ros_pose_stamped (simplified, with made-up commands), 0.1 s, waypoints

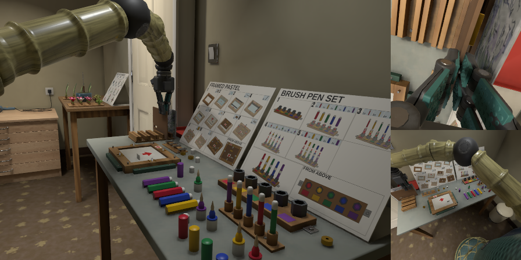R 871 237 935, 0 0 -100, 98 -19 0, 5. Camera 160 -872 1124, 61 76 -21, 78 -62 2
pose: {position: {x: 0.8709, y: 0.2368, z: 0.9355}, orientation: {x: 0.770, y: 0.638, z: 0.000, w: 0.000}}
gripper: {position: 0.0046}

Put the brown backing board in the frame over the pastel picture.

pose: {position: {x: 0.8710, y: 0.2368, z: 1.0155}, orientation: {x: 0.769, y: 0.639, z: 0.001, w: 0.000}}
gripper: {position: 0.0000}
